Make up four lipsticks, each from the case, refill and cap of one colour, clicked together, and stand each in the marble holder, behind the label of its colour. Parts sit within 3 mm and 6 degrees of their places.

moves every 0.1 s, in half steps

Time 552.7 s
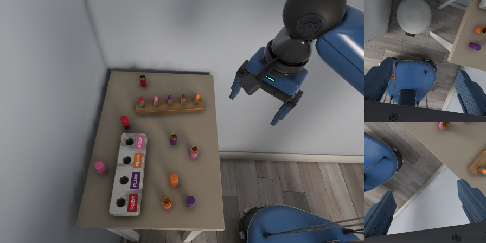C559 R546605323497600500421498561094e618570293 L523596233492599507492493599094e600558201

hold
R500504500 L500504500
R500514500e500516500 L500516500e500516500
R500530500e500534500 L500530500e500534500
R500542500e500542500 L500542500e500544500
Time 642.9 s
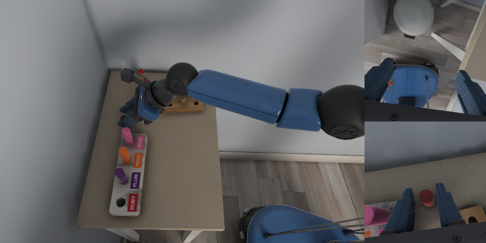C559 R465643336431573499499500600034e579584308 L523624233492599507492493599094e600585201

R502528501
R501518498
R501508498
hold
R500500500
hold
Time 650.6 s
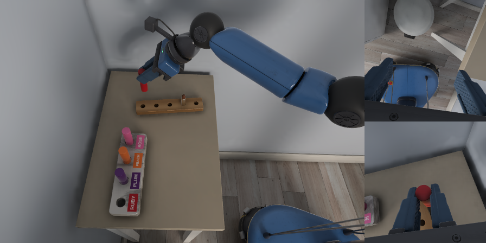C559 R478625357431573504506500600020e586587313 L523624233492599507492493599094e600585201

R520502393500482500500
R523500393500482500500
R521498392499482502500
R518498392497482501500
R512500395498480499500
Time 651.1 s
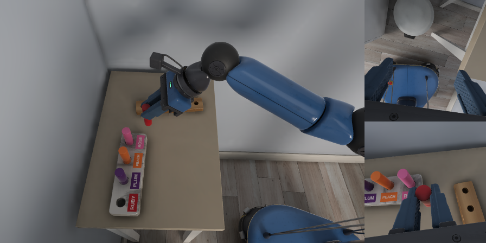C559 R483625328431572493489500599020e597593302 L523624233492599507492493599094e600585201

R496502397500480500500
R484502398500482500500
R475504407500484500500
R474508416500486500500
R484510434499488502500
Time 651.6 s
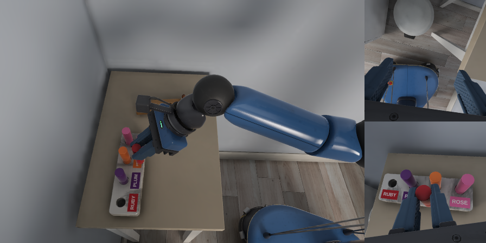C559 R479626301434573482473499596020e596594296 L523624233492599507492493599094e600585201

R497508455499492502500
R502506475498496499500
R501502488498498499500
R501500496500498500500
hold
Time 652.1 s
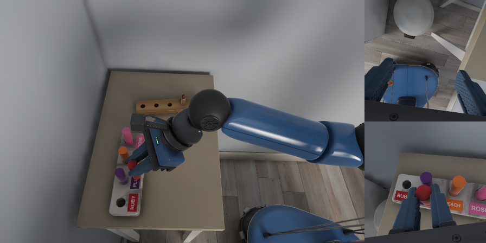C559 R479628294435573479469500595020e596594295 L523624233492599507492493599094e600585201

hold
hold
R493498486
R482500469
R471502450
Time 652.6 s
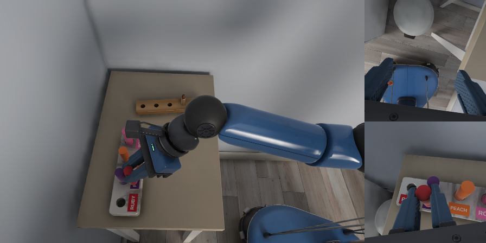C559 R476628290435573479469500595020e594593294 L523624233492599507492493599094e600585201

R466504439
R472506448
R480508465
R491510482
R497510493
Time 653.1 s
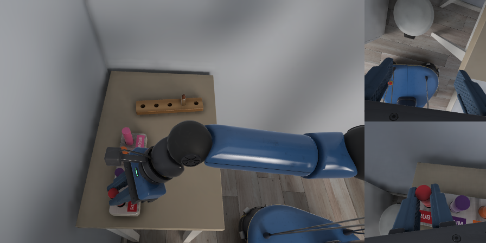C559 R470630279435573479469500595020e588591291 L523624233492599507492493599094e600585201

R501516498
R501522498
R500524500
R500518500
R502512501
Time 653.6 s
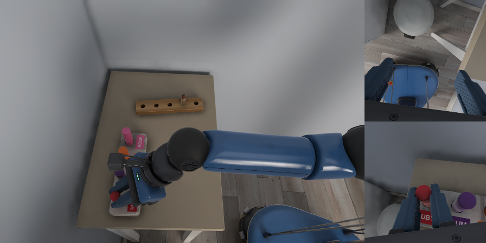C559 R470636279435573479469500595020e588591291 L523624233492599507492493599094e600585201

R502506501
R500502500
hold
hold
R500502500500500500512
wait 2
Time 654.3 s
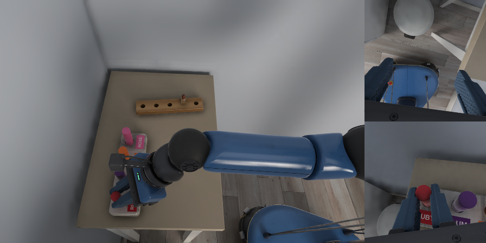C559 R470636279434572479469500595020e588591291 L523624233492599507492493599094e600585201

hold
hold
R500500500
R500496500
R501484498
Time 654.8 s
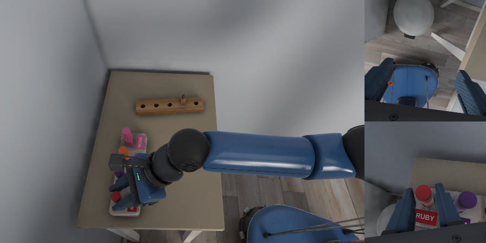C559 R470636279435573479469500595032e588591291 L523624233492599507492493599094e600585201

R503470499
R507450500
R516434501
R538432504
R562442505
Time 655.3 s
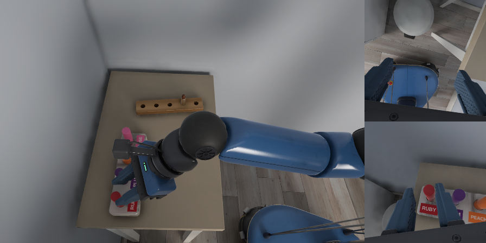C559 R476621280434573479469500595032e592592291 L523624233492599507492493599094e600585201

R569458505
R567476504
R553486504
R535492502
R519496500
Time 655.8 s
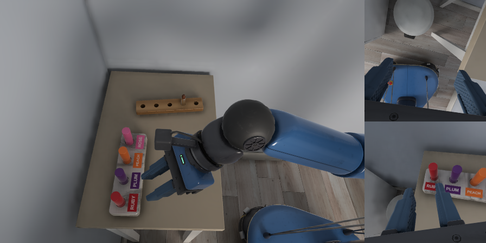C559 R491615280434572479469500595032e605596291 L523624233492599507492493599094e600585201

R509498501
hold
hold
hold
hold
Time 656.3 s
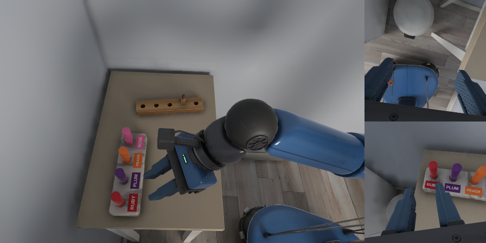C559 R491615280435573479469500595032e606597291 L523624233492599507492493599094e600585201

hold
hold
hold
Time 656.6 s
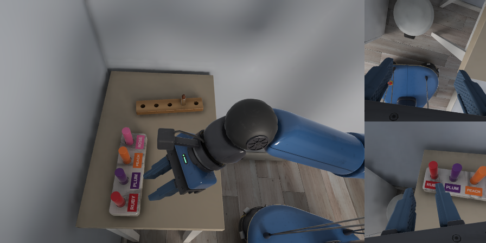C559 R491615280435573479469500595032e606596291 L523624233492599507492493599094e600585201

hold
hold
hold
hold
hold
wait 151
done
